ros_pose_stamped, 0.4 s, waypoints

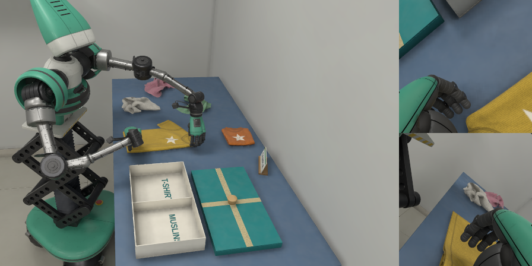R 351 -44 52, -15 36 -92, -36 85 39, 45, tips 15 17 124, 21 77 125, 4 76 125, -12 77 122, -28 79 109. L 628 75 48, -17 39 -91, -35 83 42, 45, tips 15 -17 124, 21 -77 125, 4 -77 125, -13 -78 122, -28 -79 109. Base. Camera 823 -1391 990, -9 85 -52, 99 15 7
right_pose: {position: {x: 0.3508, y: -0.0445, z: 0.0521}, orientation: {x: 0.196, y: -0.960, z: -0.196, w: 0.039}}
right_gripper: {position: 0.0445}
right_thumb: {thumb_x: 0.0151, thumb_y: 0.0171, thumb_z: 0.1240}
right_index: {index_x: 0.0207, index_y: 0.0769, index_z: 0.1251}
right_middle: {middle_x: 0.0038, middle_y: 0.0764, middle_z: 0.1250}
right_ring: {ring_x: -0.0125, ring_y: 0.0774, ring_z: 0.1217}
right_little: {little_x: -0.0278, little_y: 0.0788, little_z: 0.1089}
left_pose: {position: {x: 0.6283, y: 0.0747, z: 0.0476}, orientation: {x: 0.195, y: -0.957, z: -0.212, w: 0.046}}
left_gripper: {position: 0.0447}
left_thumb: {thumb_x: 0.0151, thumb_y: -0.0173, thumb_z: 0.1239}
left_index: {index_x: 0.0209, index_y: -0.0767, index_z: 0.1249}
left_middle: {middle_x: 0.0037, middle_y: -0.0774, middle_z: 0.1251}
left_ring: {ring_x: -0.0127, ring_y: -0.0776, ring_z: 0.1220}
left_little: {little_x: -0.0279, little_y: -0.0793, little_z: 0.1094}
base: {forward: 0.0000, left: 0.0000, turn_left: 0.000}

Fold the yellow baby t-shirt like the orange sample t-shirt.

right_pose: {position: {x: 0.3494, y: -0.0346, z: 0.0821}, orientation: {x: 0.197, y: -0.970, z: -0.137, w: 0.028}}
right_gripper: {position: 0.0472}
right_thumb: {thumb_x: 0.0152, thumb_y: 0.0154, thumb_z: 0.1237}
right_index: {index_x: 0.0206, index_y: 0.0781, index_z: 0.1251}
right_middle: {middle_x: 0.0038, middle_y: 0.0774, middle_z: 0.1249}
right_ring: {ring_x: -0.0124, ring_y: 0.0788, ring_z: 0.1216}
right_little: {little_x: -0.0277, little_y: 0.0798, little_z: 0.1089}
left_pose: {position: {x: 0.6268, y: 0.0845, z: 0.0776}, orientation: {x: 0.199, y: -0.967, z: -0.156, w: 0.038}}
left_gripper: {position: 0.0466}
left_thumb: {thumb_x: 0.0152, thumb_y: -0.0161, thumb_z: 0.1238}
left_index: {index_x: 0.0209, index_y: -0.0774, index_z: 0.1248}
left_middle: {middle_x: 0.0037, middle_y: -0.0782, middle_z: 0.1250}
left_ring: {ring_x: -0.0126, ring_y: -0.0785, ring_z: 0.1219}
left_little: {little_x: -0.0279, little_y: -0.0800, little_z: 0.1093}
base: {forward: -0.0001, left: 0.0004, turn_left: 0.000}
